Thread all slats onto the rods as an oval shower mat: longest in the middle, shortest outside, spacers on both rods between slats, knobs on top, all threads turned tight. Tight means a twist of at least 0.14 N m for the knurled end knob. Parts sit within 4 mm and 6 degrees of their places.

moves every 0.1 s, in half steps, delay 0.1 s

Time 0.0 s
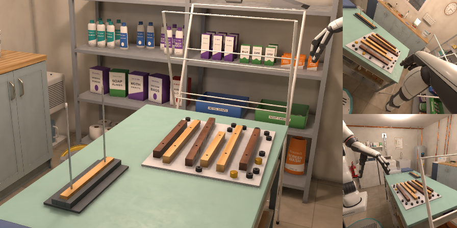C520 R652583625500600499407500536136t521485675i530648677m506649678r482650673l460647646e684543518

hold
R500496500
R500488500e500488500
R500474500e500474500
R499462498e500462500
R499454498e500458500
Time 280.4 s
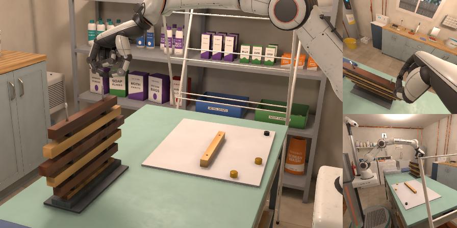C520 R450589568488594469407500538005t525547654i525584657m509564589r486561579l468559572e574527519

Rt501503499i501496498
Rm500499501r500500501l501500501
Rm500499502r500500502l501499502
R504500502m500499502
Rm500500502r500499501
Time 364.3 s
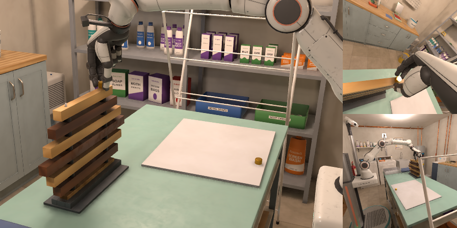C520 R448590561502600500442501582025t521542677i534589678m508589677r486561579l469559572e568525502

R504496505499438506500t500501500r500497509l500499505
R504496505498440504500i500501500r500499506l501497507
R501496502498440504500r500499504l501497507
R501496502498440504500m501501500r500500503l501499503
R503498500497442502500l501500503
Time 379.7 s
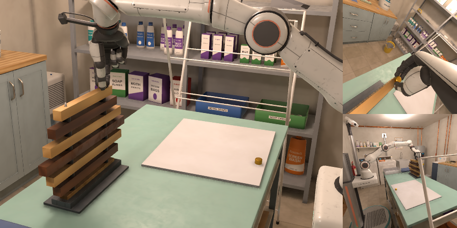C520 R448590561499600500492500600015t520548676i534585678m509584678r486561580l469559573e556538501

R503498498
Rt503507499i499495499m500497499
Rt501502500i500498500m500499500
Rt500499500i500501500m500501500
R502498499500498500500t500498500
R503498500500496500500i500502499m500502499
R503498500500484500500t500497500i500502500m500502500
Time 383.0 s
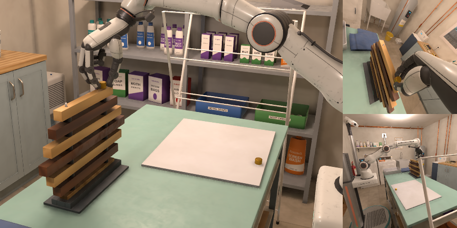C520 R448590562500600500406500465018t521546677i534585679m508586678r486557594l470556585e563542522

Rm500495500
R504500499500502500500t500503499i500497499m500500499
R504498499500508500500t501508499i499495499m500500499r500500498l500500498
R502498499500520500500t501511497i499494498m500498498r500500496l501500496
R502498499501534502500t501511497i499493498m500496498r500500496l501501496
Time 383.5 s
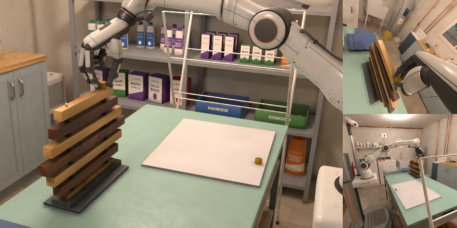C520 R448590562500600499405500470016t521547677i534584679m509584678r486557593l469556584e564540522

R503498498503548500500m500495498r500500496l501501496
R503496498503556500500r500500496l501501496
R502496496501556502500r500501496
R503496498501554502500t503510497r500501496l500501497
R502494499503552500500r500501496l500501497
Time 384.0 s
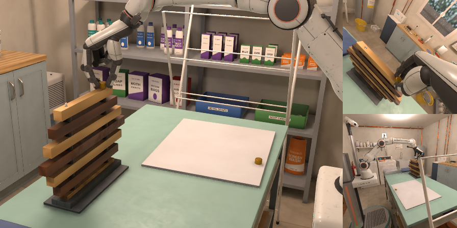C520 R448590561500600498401500516014t520548676i534582678m509584678r486558586l470557577e572526512

R502494499504550499500
R500494497503550498500r499501497l500501497
R502494496502552499500
R502494499502556499500r499502498l500501498
R500494497502562499500
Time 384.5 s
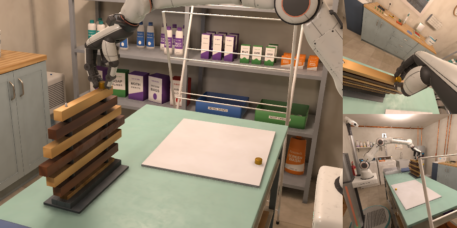C520 R449590561500600499421501562014t520548676i534583678m509584678r486559581l469559573e573522505

R500496497503570498500
R500496497503574498500t503510498r500502499
R500496497503572498500
R500496497500560497500
R500498497500542497500
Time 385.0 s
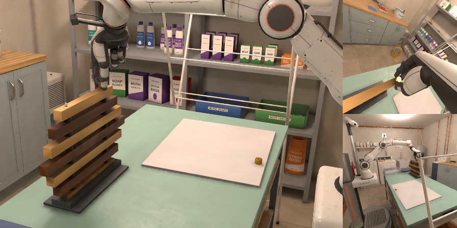C520 R448590561499600500475500597014t520547677i534583678m509584678r486561580l469559572e563529501

R502498496500526497500
Rt508510497i498494498
hold
hold
hold
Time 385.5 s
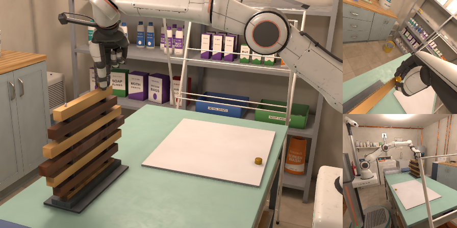C520 R448590561500600500491500600014t517548676i534584679m509584678r486561580l469559572e555539501

Rt505506499i499496499m500498499
Rt500501500i500499500m500499500
R502498499500500500500t500499500i500501500m500501500
R502498499500496500500t500498500i500502500m500502500
R502498499500484500500t500497500i500502500m500502500
R503496500500470500500t500497500i500503500m500503500
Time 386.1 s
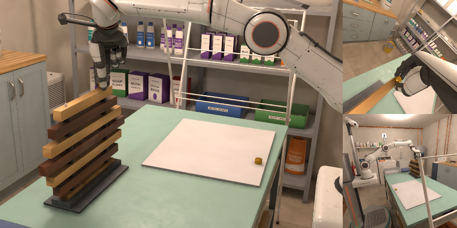C520 R448590561500600500489500599017t517546676i535585679m509585678r486561580l469559572e555539501

R506496501500450503500t502497500i499506499m500505500r500499502l500499502
R506496501500434503500t503498500i499504499m500505500r500500505l501497508
R506494501500430503500t503499500r500498506l500499506
R504494502500430503500m500501500r500495506l500499503
R504494505498432504500m500499500r500497506l500500502
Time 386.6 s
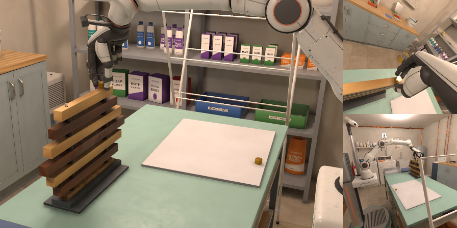C520 R448590561502600500443501582027t520542676i534591678m509591678r486560585l469557578e568525502

R504496505498436504500t501500500r500499507l501500502
R502496503499440506500l501500502
R503496500498442504500l501500502
R502496503498442504500l500500502
R502498503498440504500l500500502
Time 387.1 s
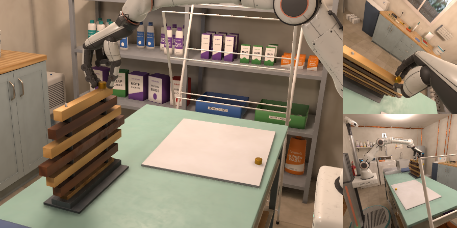C520 R448590561501600501406501535026t521543676i534591678m509590678r486557593l469557581e573523508

R502498503498440501500
R501498502498438501500l501499501
R501500502496442501500l501499501
R504500502496454501500
R506500501497470500500l500499501
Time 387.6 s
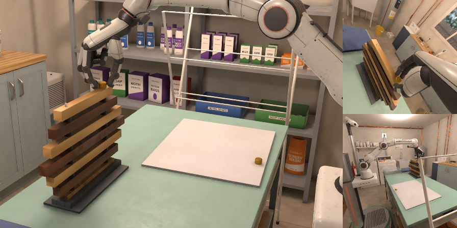C520 R448590562500600501403500478026t521543676i534591678m509590678r486557594l470556584e566534518

R504498499i500499500
hold
hold
Rt500503500i500496500m500496500
Rt500504500i500496500m500495500
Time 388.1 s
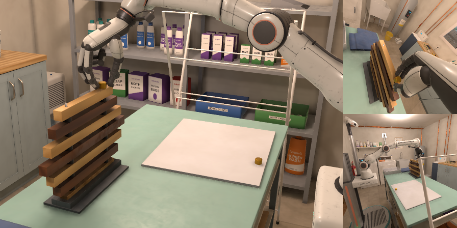C520 R448590562500600500406500465026t521543676i534590678m509590678r486557594l469555585e563541522

Ri500495500m500495500
R502498499500502500500t500503500i500495500m500495500
Rt500500501i500499500m501500500
R503498500500504500500t500503499i500499499m500499499l501501499
R503498500500514500500t501507498i499498499m500498498r500501496l501501497
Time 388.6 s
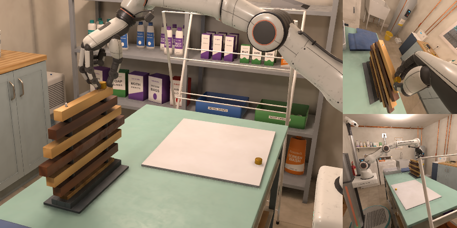C520 R448590562500600500406500466018t521545677i534585678m509585678r486557594l469555585e563541522

R503498498501528502500t501509497i499496499m500495498r500500496l501501496
R503496498501542502500i499496499r500500496l501501496
R503496498500554500500t502508498i499495499r500500496l501501496
R503494498501556502500r500500496
R503494498503554500500t502508498r500501496l500501497
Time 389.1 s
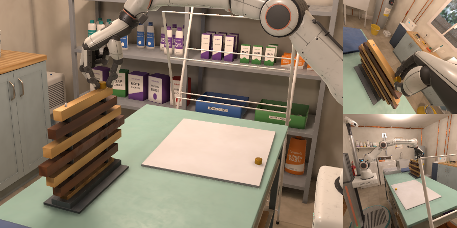C520 R448590562501600499400501496015t521548676i534584678m509584677r486557588l470557579e569530515

R503494498503554500500r500501496l500501497
R502494499503552500500
R503494498503550500500r499501496l500501497
R503494498503550500500
R500494497502554499500
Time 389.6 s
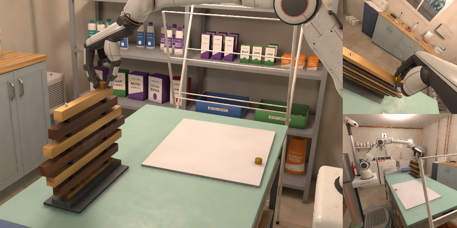C520 R449590562500600499411500545015t521547676i534584678m509584677r486558583l470558575e574522507

R500494497502558499500m499496499r500502498l500501499
R500496497503568498500
R500496497503576498500
R499496498502574499500
R500496497500566497500
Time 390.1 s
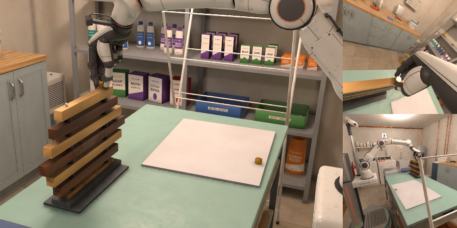C520 R448590561499600499452500588015t521547676i534584678m508583678r486560580l469560572e568525501

R500496497502550496500
R500498497502532496500
R502498496500516497500
hold
hold
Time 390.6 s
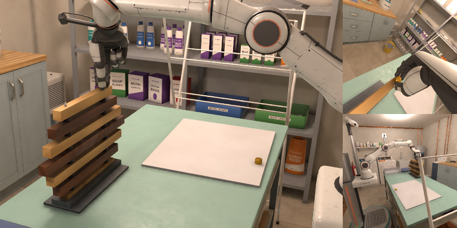C520 R448590561499600500492500600015t521548676i534584678m508584678r486560580l469560572e555539501

Rt502506499i499496499m500498499
R503496498500498500500t501502500i500499500m500499500
Rt500499500i500501500m500501500
R503498500500496500500t500498500
R503498500500484500500t500498500i500501500m500502500
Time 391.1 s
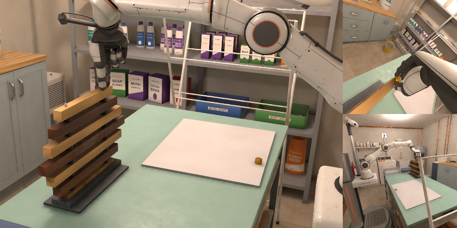C520 R448589561500600500491500600016t520547676i534586679m508585678r486560580l469560572e555539501

R503496500500468500500t500497500i500502500m500502500
R506496501500450500500t500496500i500503500m500503500
R504496502500436503500t500498500
R504496502500430503500t500501500
R504496502500428503500t500501500i500502500m500502500r500497504l500500503
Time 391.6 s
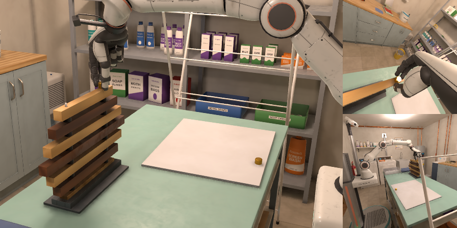C520 R448590561501600500455500589024t520543676i534589679m508588678r486560580l469560572e565527501

R505496504498430504500t501500500i500501499r500497509l501497507
R505496504498438504500l502495506
R504496502498440504500r500500503l501497506
R504498502498440504500r500500503l500500504
R502498503498440504500r500500503l500501504
